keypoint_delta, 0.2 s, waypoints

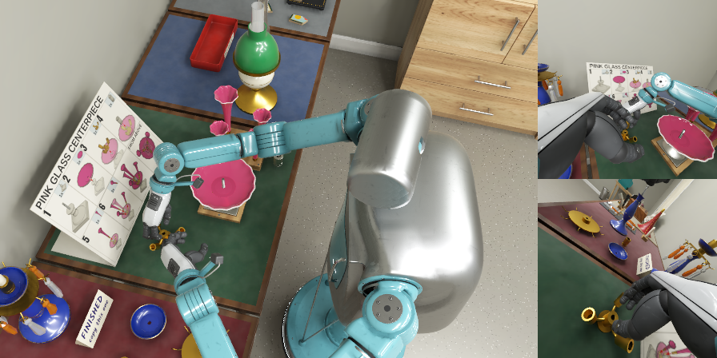R -253 1242 610, 0 100 0, -47 0 -88, 30, tips 15 24 124, 24 69 126, 6 69 125. L -143 1082 493, 29 65 70, 92 0 -38, 40, tips 15 -19 125, 24 -74 126, 6 -75 125. Base. Camera 1308, 3 85 53, 100 -4 0

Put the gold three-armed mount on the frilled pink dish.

R500530500502500504498500496t500500500i500501500m500501500 L500501499497500502505500499t500500500i500500500m500500500 B500500500
